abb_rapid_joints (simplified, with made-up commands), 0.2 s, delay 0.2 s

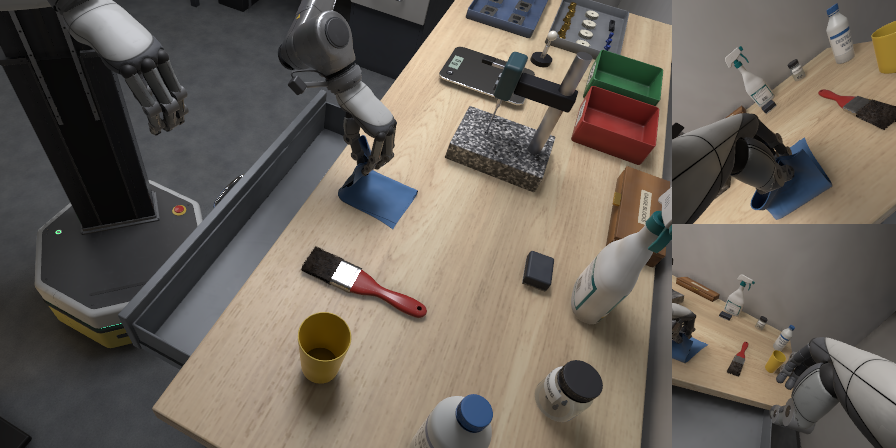R joints 99 19 -70 91 -123 70 -109, 553 231 1179, 12 13 -98, 86 48 17, 32, tips 15 27 134, 25 75 135, 6 75 135, -11 75 131. L joints 3 88 -32 119 26 -59 97, 524 565 978, 9 1 -100, -77 -63 -8, 0, tips 18 -47 133, 27 -60 136, 6 -60 133, -11 -55 131. Torso joints 816. Camera 1122 248 1618, -57 27 -78, 32 94 9
T_ROB_R: MoveAbsJ [98.5,19.1,-70.1,91.1,-123.4,70.1,-109.3], v10, fine, tool0;
T_ROB_R: g_MoveTo 31.9;
T_ROB_R: Set_thumb [14.6,26.6,133.9];
T_ROB_R: Set_index [25.1,74.7,135.3];
T_ROB_R: Set_middle [6.1,74.7,135.2];
T_ROB_R: Set_ring [-11.1,75.0,131.4];
T_ROB_L: MoveAbsJ [2.8,88.2,-32.1,119.2,26.1,-59.1,96.9], v10, fine, tool0;
T_ROB_L: g_MoveTo 0.0;
T_ROB_L: Set_thumb [18.1,-47.4,132.8];
T_ROB_L: Set_index [26.7,-60.5,136.0];
T_ROB_L: Set_middle [6.1,-59.6,133.5];
T_ROB_L: Set_ring [-11.1,-55.5,131.3];
Set_torso [815.5];

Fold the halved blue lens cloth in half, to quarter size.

T_ROB_R: Set_thumb [14.3,26.7,133.8];
T_ROB_R: Set_middle [6.1,74.6,135.0];
T_ROB_R: Set_ring [-11.0,75.2,131.5];
T_ROB_L: MoveAbsJ [24.9,81.7,-39.4,96.1,65.9,-63.7,63.0], v500, fine, tool0;
T_ROB_L: Set_thumb [19.1,-58.9,128.0];
T_ROB_L: Set_index [22.8,-48.3,130.6];
T_ROB_L: Set_middle [6.1,-59.2,133.7];
T_ROB_L: Set_ring [-11.1,-55.6,131.3];
